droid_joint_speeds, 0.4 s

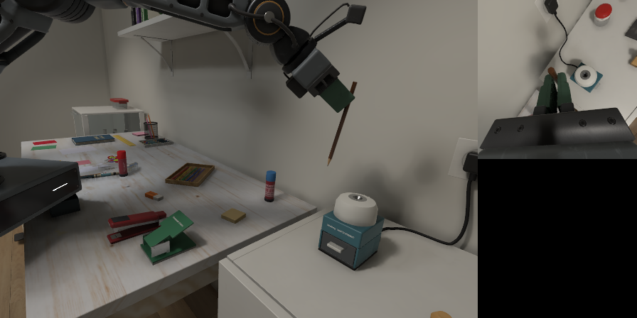R joints -7 47 55 3 27 11, 789 98 338, 76 12 -64, 0 -98 -19, 6. Torso joints 497. Camera 654 -397 365, -9 95 -29, 99 11 4

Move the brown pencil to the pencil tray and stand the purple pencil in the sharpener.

[-0.14, -0.23, 0.40, 0.30, 0.03, 0.45, 1.00, 0.000]
